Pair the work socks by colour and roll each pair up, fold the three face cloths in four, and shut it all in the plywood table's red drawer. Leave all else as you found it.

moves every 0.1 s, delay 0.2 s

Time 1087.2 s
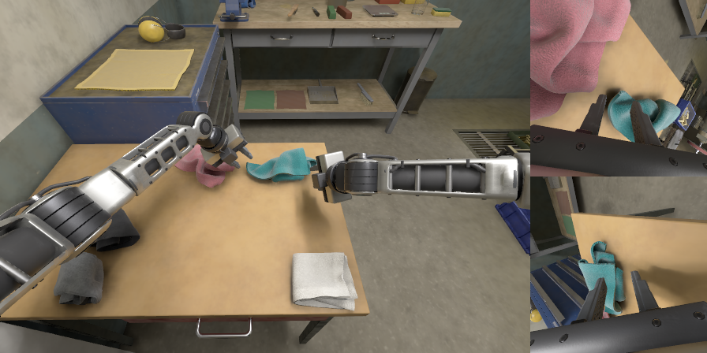C549 R534624355481574564521567429037e601551288 L484628374542584533580448529037e431574290 E500549

L506513503
L504509502
hold
hold
hold
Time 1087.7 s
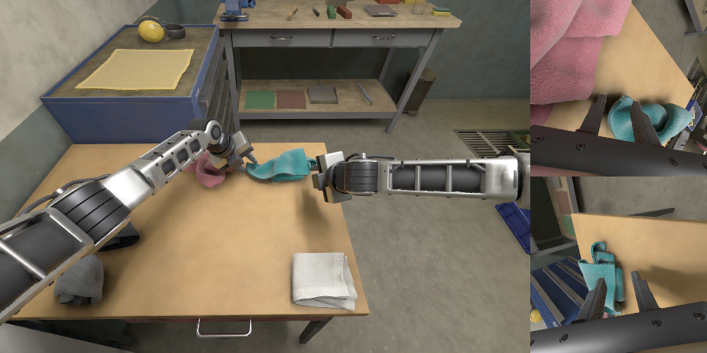C549 R534624355481574564521567429037e601551288 L487634375541585533582450529037e438573291 E500549

L500501500500500500490
L500502501500500500482
L501502501
L501503501500500500473
L502504501
L502502501
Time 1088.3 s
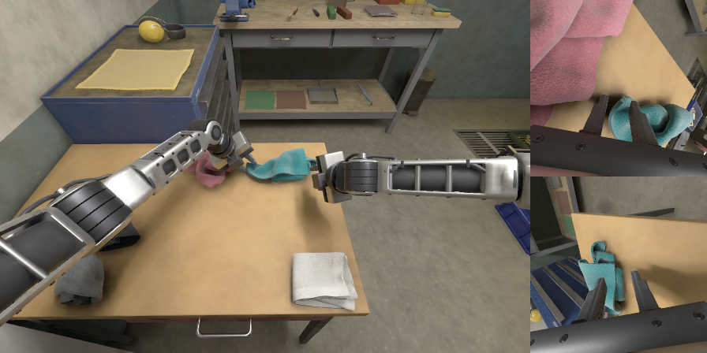C549 R534624355481574564521567429037e601551288 L487634375541585533582450529017e438573292 E500549

hold
hold
L500500500500500500495
L500500500500500500495
hold
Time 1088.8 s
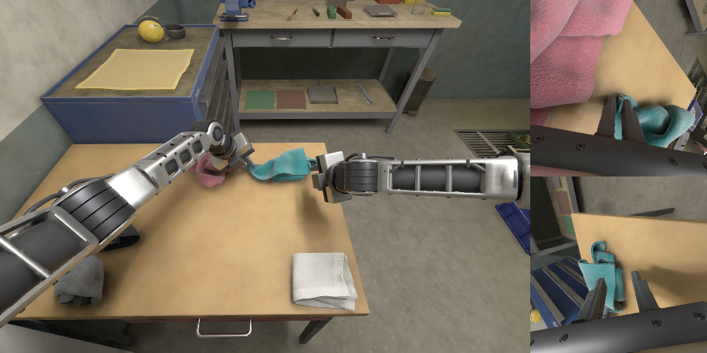C549 R534624355481574564521567429037e601551288 L488635376541585533582450529003e440573292 E500549

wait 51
L501497498500499500500
L502493497500498500500
L502492496500498499500
L503489495501497498500
L502480494501493498500
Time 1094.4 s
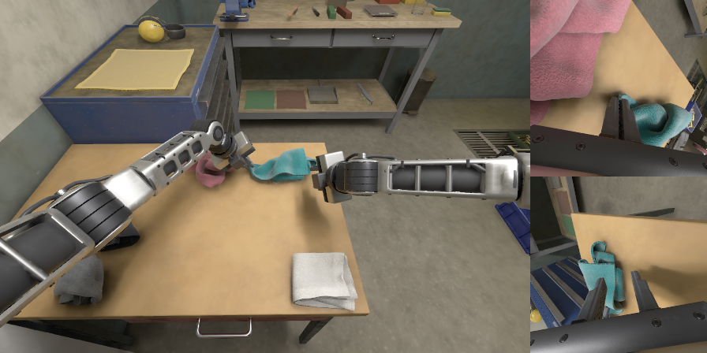C549 R534624355481574564521567429037e601551288 L488633375540585534581450530003e438574291 E500549

L503471493500489497500
L503466493500487496500
L503465494500487496500
L503466494499487497500
L504466493499487497500
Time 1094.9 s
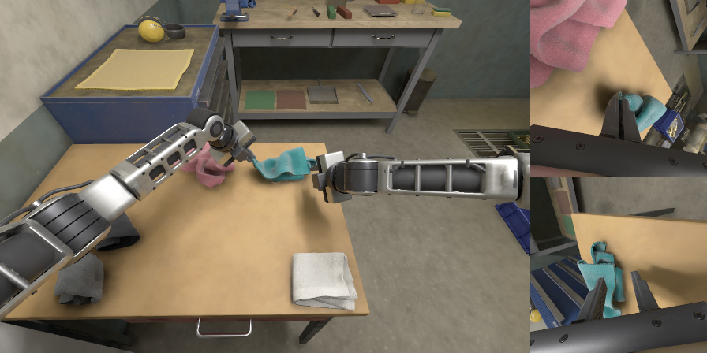C549 R534624355481574564521567429037e601551288 L490620371538583541572445543003e430576288 E500549

L503465493500487496500
L503466492500486496500
L503466489501486496500
L504466486502486496500
L503466485503486496500
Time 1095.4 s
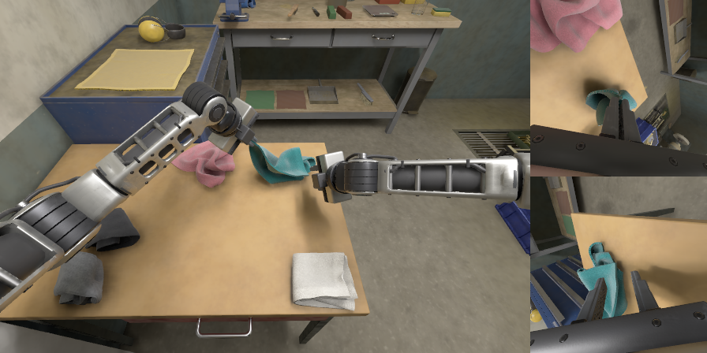C549 R534624355481574564521567429037e601551288 L491603368533581549557442558003e427575288 E500549

L503466485503486496500
L504466484502486496500
L504465484502485496500
L503465484503485496500e514498505
L503466484503486496500
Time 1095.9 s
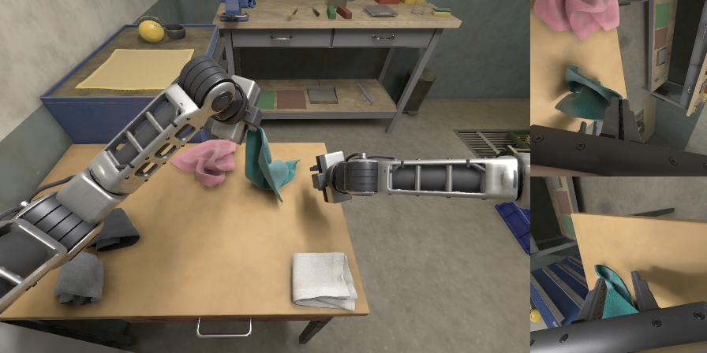C549 R534624355481574564521567429037e601551288 L493582359523575561534435568003e428575288 E500549

L503466484503486497500
L502468486502487497500
L501480491501492498500
hold
L500500500
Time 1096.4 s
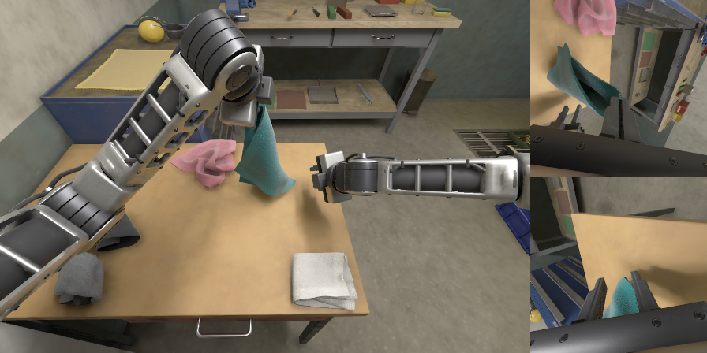C549 R534624355481574564521567429037e601551288 L495565350511571570512430570003e436572292 E500549

L500501500500500500500
hold
hold
hold
hold
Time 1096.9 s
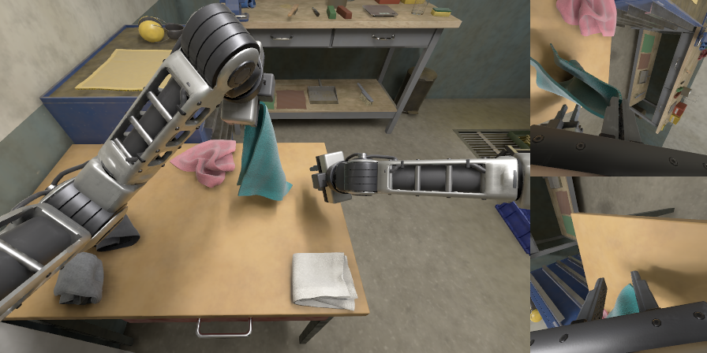C549 R534624355481574564521567429037e601551288 L495564350510571570511429570003e437571293 E500549

hold
hold
hold
hold
hold
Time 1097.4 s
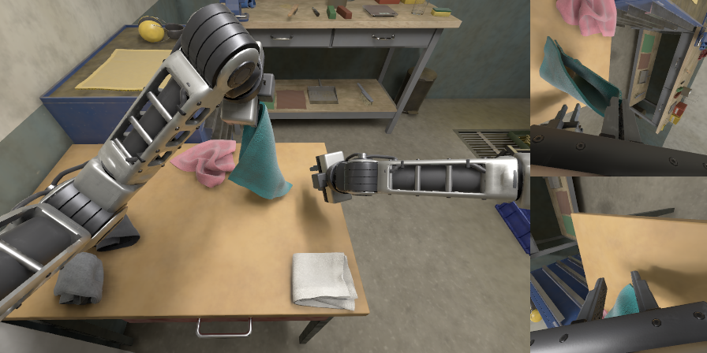C549 R534624355481574564521567429037e601551288 L495564350510571570511429570003e437571293 E500549

hold
hold
hold
hold
hold
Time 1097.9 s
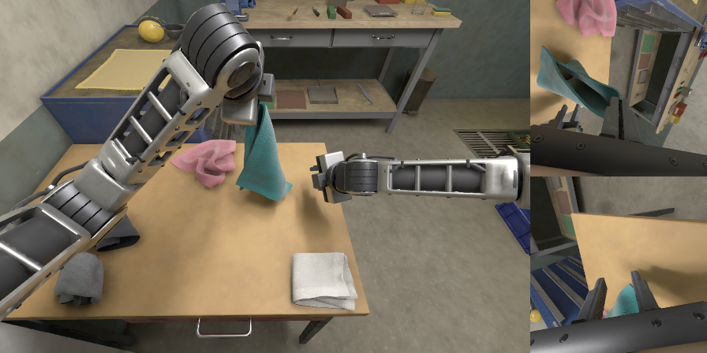C549 R534624355481574564521567429037e601551288 L495564350510571570511429570003e437571293 E500549

hold
hold
hold
hold
hold
